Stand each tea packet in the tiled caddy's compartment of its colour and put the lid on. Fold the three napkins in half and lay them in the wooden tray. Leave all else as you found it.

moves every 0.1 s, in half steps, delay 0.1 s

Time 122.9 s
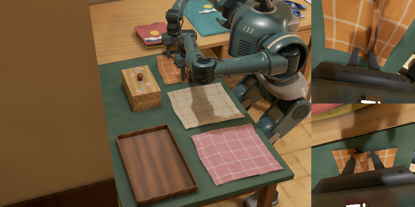C539 R513761666499600499596501530045e542700735 L526761617500600500595500530027e536699543

R500506500500500500494 L500504500500500500495
L500506500
hold
hold
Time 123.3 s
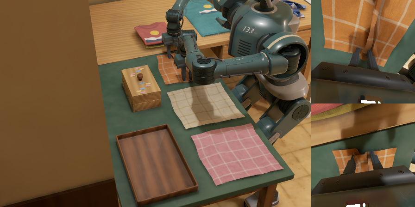C539 R513761666500600500596501530040e542700735 L526762617500600500595500530022e536699543

R500504500500500500492 L500504500499500502496
hold
R500506500
hold
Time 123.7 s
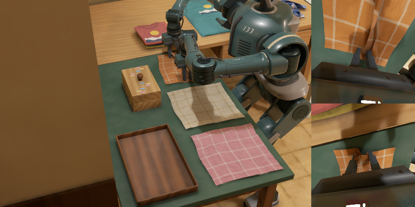C539 R513761666500600500595501530032e542700735 L526762617499600500595501530018e536699543

R500506500500502500494 L498506499500500500495
hold
R498506499500500500500 L497504498
hold
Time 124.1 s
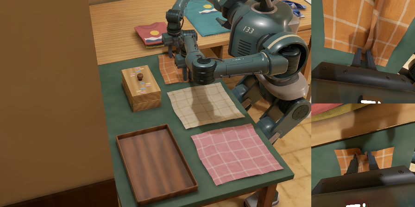C539 R513761666500600500596500529027e542700735 L526762617499600500595501530014e536699543

R497504501500500500492
L497506498
R500506500
hold
R500506500500500500494 L497504498
